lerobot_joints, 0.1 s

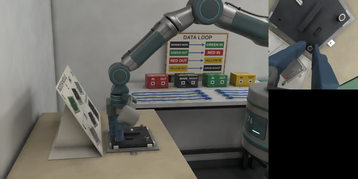R joints 1 64 69 0 47 -26, 719 -7 47, 0 0 -100, -43 90 0, 24. Torso joints 258. Base. Camera 822 932 498, -16 -95 -27, -99 16 2
{"j1.pos": 0.6, "j2.pos": 64.3, "j3.pos": 68.5, "j4.pos": -0.1, "j5.pos": 46.9, "j6.pos": -26.1, "grip.pos": 27, "t1.pos": 258.0, "forward.pos": 0.0, "left.pos": 0.0, "turn_left.pos": 0.0}

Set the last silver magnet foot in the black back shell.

{"j1.pos": 1.8, "j2.pos": 61.0, "j3.pos": 70.5, "j4.pos": -0.1, "j5.pos": 48.3, "j6.pos": -25.6, "grip.pos": 27, "t1.pos": 258.1, "forward.pos": 0.2, "left.pos": -0.2, "turn_left.pos": 0.0}
